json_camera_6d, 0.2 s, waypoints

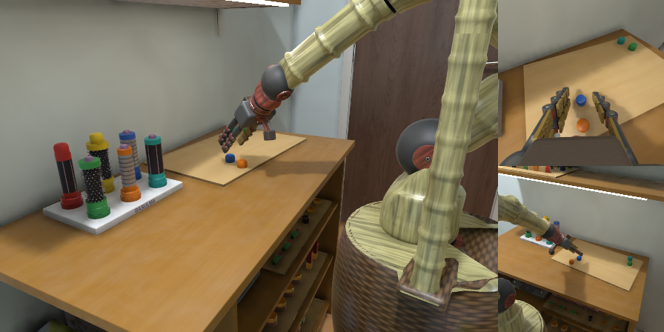R -45 -72 1075, -41 45 80, 81 -22 54, 49. Camera 390, -1 -93 -36
{"arm": {"position": [-0.045, -0.072, 1.075], "rotation": [-0.414, -0.868, 0.274, 0.813, -0.217, 0.540], "gripper": 0.049}}

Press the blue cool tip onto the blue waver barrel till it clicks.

{"arm": {"position": [-0.047, -0.068, 1.079], "rotation": [-0.414, -0.868, 0.274, 0.813, -0.218, 0.540], "gripper": 0.049}}
